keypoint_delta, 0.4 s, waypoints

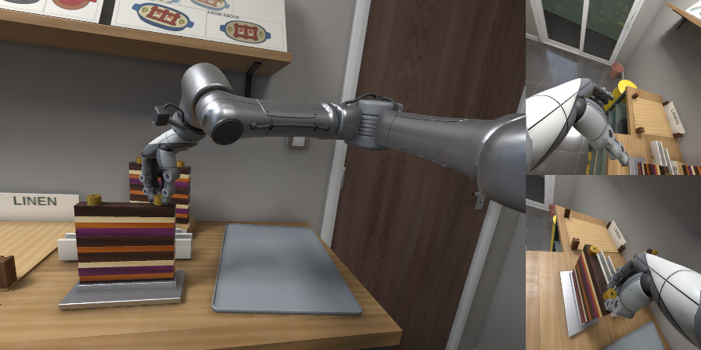R -193 169 487, 0 100 -1, -82 1 57, 14, tips 16 35 134, 25 66 135, 6 64 135, -11 61 131. L -369 15 164, -12 59 80, 86 -33 38, 104, tips 9 10 133, 25 -112 135, 7 -113 135, -11 -113 131. Base. Camera 386, 2 21 98, 100 -9 0

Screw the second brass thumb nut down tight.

R496500498476499491524499511t500500500i501500500m500501500r500501500 L499501500 B500500500
